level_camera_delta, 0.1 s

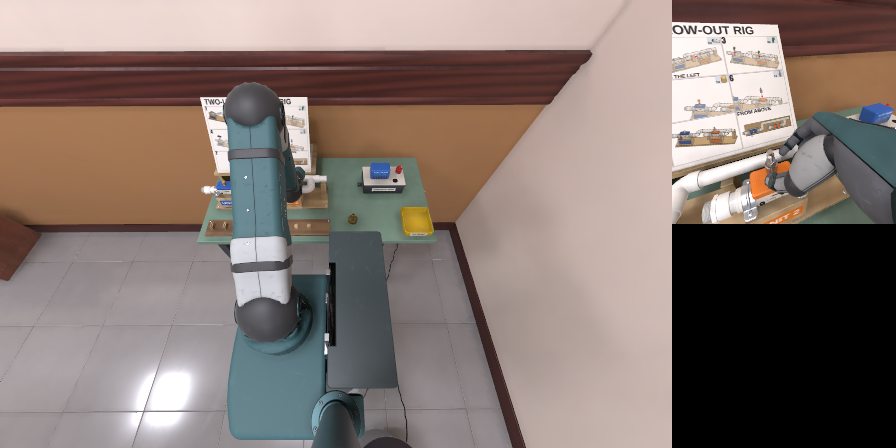R -194 739 673, -53 74 41, 62 1 79, 19, tips 15 23 124, 15 70 126, 6 43 73. Base. Head -90 58. Camera 913, 0 85 53, 100 0 0

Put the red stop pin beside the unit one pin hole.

R507491495500501500499t500500500i500500500m500500501 B500500500
